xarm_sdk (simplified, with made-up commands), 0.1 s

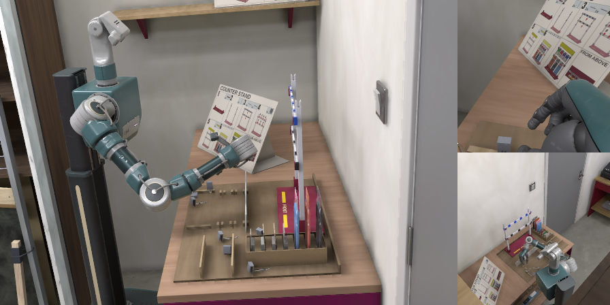R 420 50 111, -57 11 -82, -11 97 20, 11, tips 15 28 125, 15 65 126, 6 44 74, -10 40 66, -22 39 60. Base. Camera 1059 -1730 903, -30 88 -36, 95 29 -8
arm.set_servo_cartesian([420.1, 50.0, 111.0, 166.0, -32.6, -166.0])
arm.set_gripper_position(98)
arm.move_thumb(14.7, 28.2, 124.8)
arm.move_index(15.2, 65.0, 125.8)
arm.move_middle(6.3, 43.6, 74.0)
arm.move_ring(-10.0, 40.1, 65.9)
arm.move_little(-21.7, 39.1, 59.9)
base.move(0.0, 0.0, 0.0)

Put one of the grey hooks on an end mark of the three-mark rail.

arm.set_servo_cartesian([407.0, 61.2, 79.9, 164.5, -34.5, -159.1])
arm.set_gripper_position(95)
arm.move_thumb(14.7, 28.3, 124.8)
arm.move_index(15.1, 65.5, 125.8)
arm.move_middle(5.7, 43.5, 73.8)
arm.move_ring(-10.1, 40.2, 66.3)
arm.move_little(-21.5, 39.1, 60.0)
